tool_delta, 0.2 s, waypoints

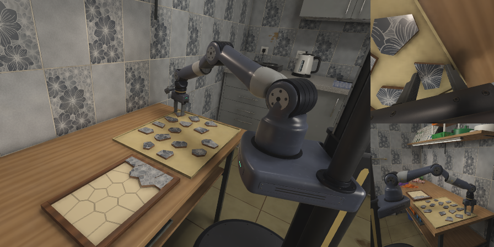R 0 454 1170, 0 100 0, -65 0 76, 54. Base. Camera 479, 3 41 91, 100 -8 0

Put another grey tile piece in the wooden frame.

R500500500500500500495
